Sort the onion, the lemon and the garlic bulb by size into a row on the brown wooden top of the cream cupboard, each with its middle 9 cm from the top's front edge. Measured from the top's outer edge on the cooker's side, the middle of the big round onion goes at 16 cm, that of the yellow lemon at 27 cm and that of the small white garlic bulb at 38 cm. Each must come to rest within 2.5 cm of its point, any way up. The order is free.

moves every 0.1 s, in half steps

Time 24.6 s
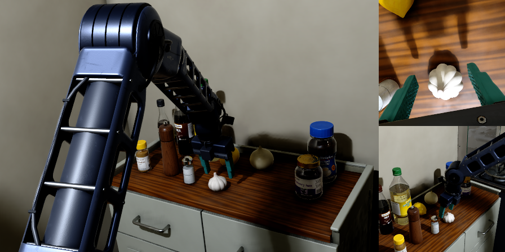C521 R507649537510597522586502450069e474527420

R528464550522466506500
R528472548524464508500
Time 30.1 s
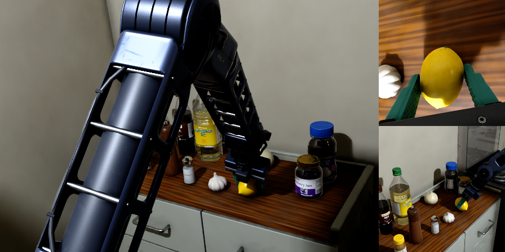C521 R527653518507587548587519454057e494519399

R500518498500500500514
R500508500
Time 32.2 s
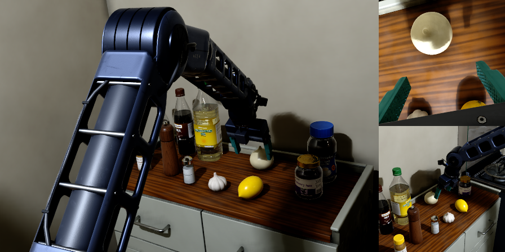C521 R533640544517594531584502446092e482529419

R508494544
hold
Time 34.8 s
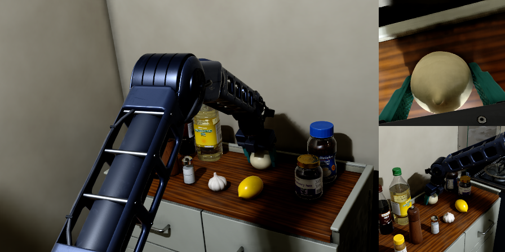C521 R541656559519594528583500445073e487551436

R502436488
R504416476
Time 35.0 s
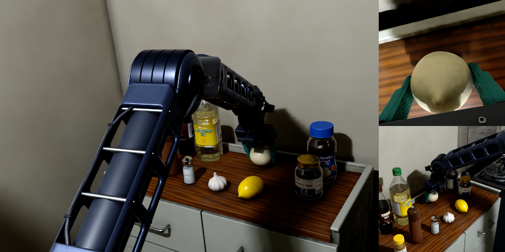C521 R542651558519594529583500445073e486549435

R504416470e488448466
R504436470
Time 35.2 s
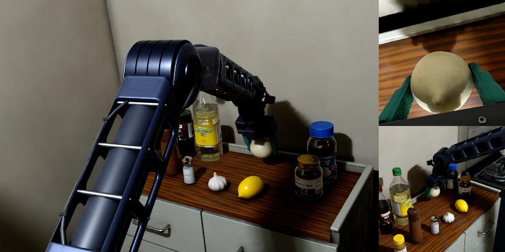C521 R542644556519594529583500445073e486545432

R502464480
hold
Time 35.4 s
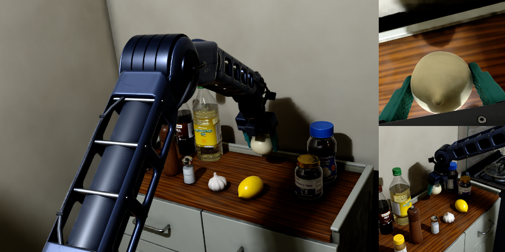C521 R542641554519594529583500445073e485542430

hold
hold
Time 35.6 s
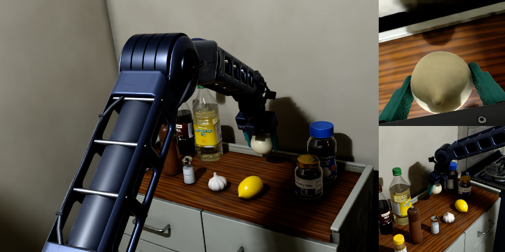C521 R542641554519594529583500445073e485541429

R498500484
R496500466
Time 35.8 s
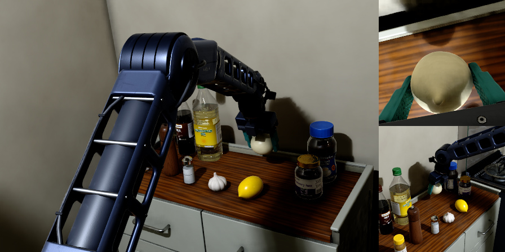C521 R542641553519594529583500445073e485541429

R495500430
R493500402
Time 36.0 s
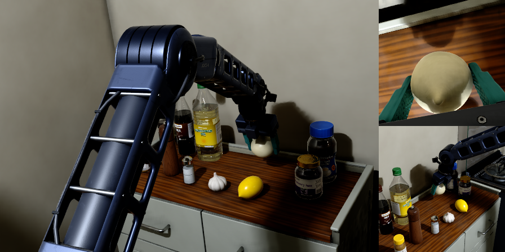C521 R542641547519594529583500445073e484538426

R493502376
R495504364
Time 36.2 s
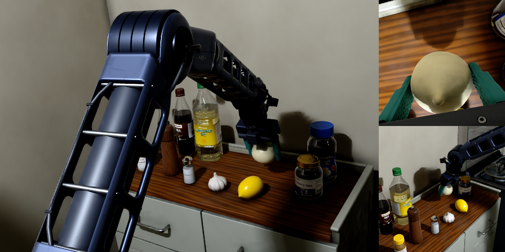C521 R541641537519594529583500445073e483531420

R501506358
R513510358498500502500
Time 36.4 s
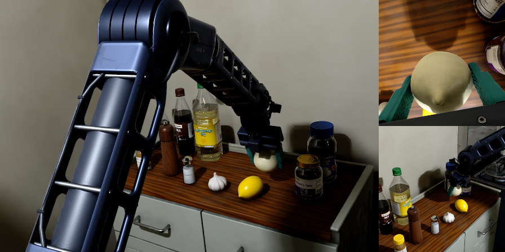C521 R541642525519594529583500445073e483524413

R527518366
R541528378
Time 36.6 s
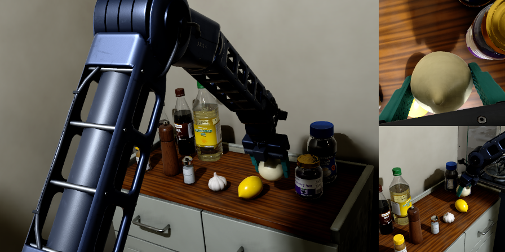C521 R544644514519594529583500445073e484519406

R539546404
R531560434
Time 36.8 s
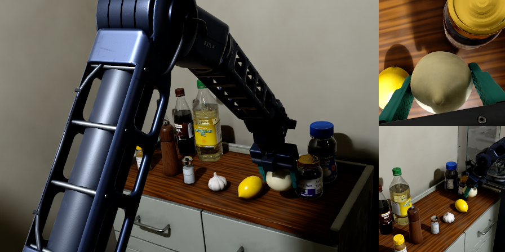C521 R547647506519594529584500445073e486517402

R518562464
R510554484
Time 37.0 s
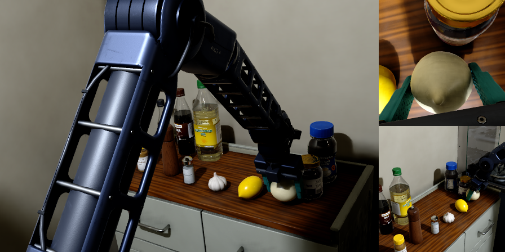C521 R549653503518594528583500445073e488518402

R504536494
R502522498500500500514
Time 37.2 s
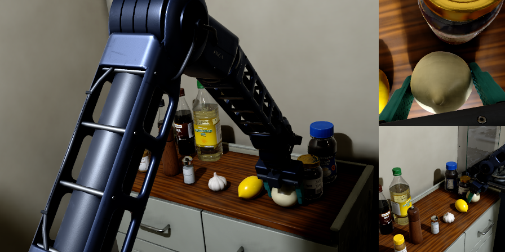C521 R549656502518594528583500445073e490520403

hold
hold
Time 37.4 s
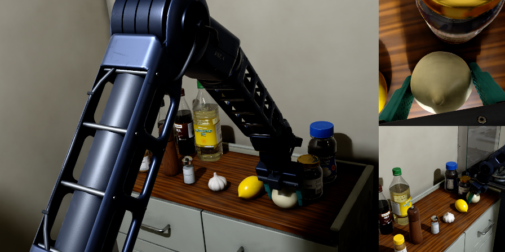C521 R549657502518594528584500445073e490520403

hold
hold
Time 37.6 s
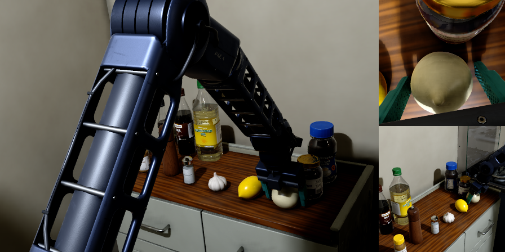C521 R549657502518594528584500445087e490520403

hold
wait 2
R498486498
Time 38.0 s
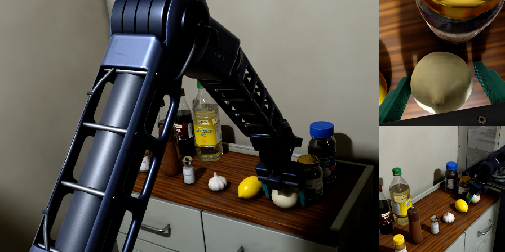C521 R549657502518594528584500445087e490520403

R494468494
R486436482
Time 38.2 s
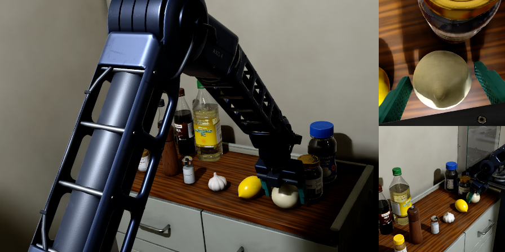C521 R548654502518594528584500445087e489519402

R474410468500500500514
R458396450
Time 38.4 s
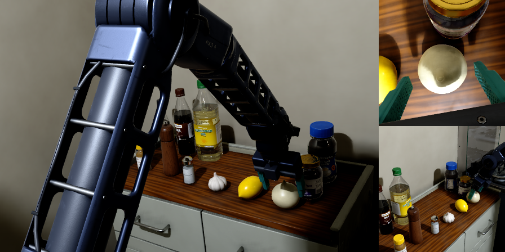C521 R546646499518594528584500445087e487515398

R443400437500500500523
R437414431
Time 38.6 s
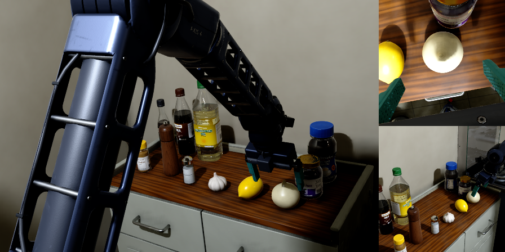C521 R541638494519594529583500445110e482509391

R437432435
R448454448
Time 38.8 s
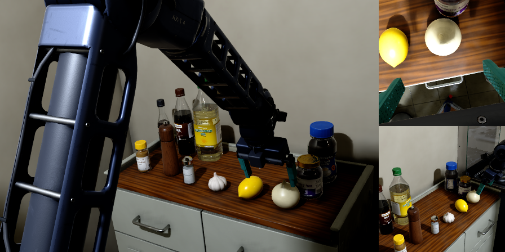C521 R536632488519594529583500445110e476504384

R464472464
R480486480
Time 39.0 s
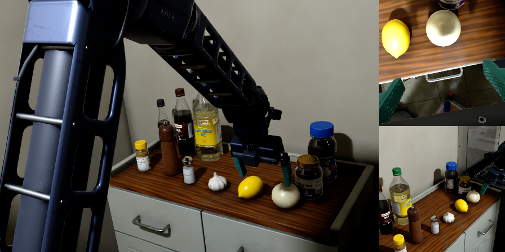C521 R533630485519594529584500445110e473502380

hold
hold
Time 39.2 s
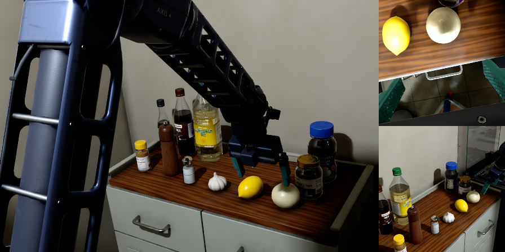C521 R532630485519594528583500445110e472501379

hold
hold
